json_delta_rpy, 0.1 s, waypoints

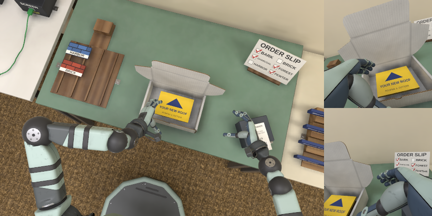R 549 -233 201, 15 84 -53, 98 -18 -1, 80, tips 13 -7 104, 18 85 105, 3 86 105, -10 86 102. L 504 25 169, 15 -51 -85, -96 -29 0, 81, tips 12 21 97, 18 -100 98, 4 -100 99, -10 -99 97. Base. Camera 311 -51 1190, 22 8 -97, 28 -96 -1

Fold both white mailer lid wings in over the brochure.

{"right": {"position": {"x": 78.9, "y": 17.0, "z": -0.9}, "rotation": {"roll": 0.2, "pitch": 0.2, "yaw": -0.1}, "grip": 0.60, "thumb": {"thumb_x": 0.1, "thumb_y": 17.4, "thumb_z": 0.2}, "index": {"index_x": 0.0, "index_y": -16.7, "index_z": 0.1}, "middle": {"middle_x": 0.0, "middle_y": -17.4, "middle_z": 0.0}, "ring": {"ring_x": 0.0, "ring_y": -17.4, "ring_z": 0.0}}, "left": {"position": {"x": 55.5, "y": 58.1, "z": 51.5}, "rotation": {"roll": -4.9, "pitch": -1.3, "yaw": -1.5}, "thumb": {"thumb_x": 0.0, "thumb_y": -11.8, "thumb_z": 6.2}, "index": {"index_x": 0.0, "index_y": 17.7, "index_z": 7.3}, "middle": {"middle_x": -1.0, "middle_y": 17.2, "middle_z": 6.1}, "ring": {"ring_x": 0.0, "ring_y": 17.9, "ring_z": 4.8}}, "base": {"forward": 0.2, "left": 0.0, "turn_left": 0.0}}
